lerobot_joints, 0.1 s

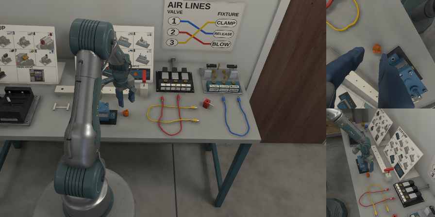R joints -8 32 111 -1 37 -42, 533 72 939, 0 -1 -100, -78 63 0, 40. Torso joints 214. Camera -329 -312 1928, 66 14 -73, 27 -96 6
{"j1.pos": -8.3, "j2.pos": 32.0, "j3.pos": 111.0, "j4.pos": -0.5, "j5.pos": 37.0, "j6.pos": -42.5, "grip.pos": 44, "t1.pos": 214.2}

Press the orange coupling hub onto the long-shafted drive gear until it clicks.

{"j1.pos": -8.3, "j2.pos": 34.6, "j3.pos": 112.3, "j4.pos": -0.3, "j5.pos": 33.0, "j6.pos": -43.1, "grip.pos": 44, "t1.pos": 214.3}
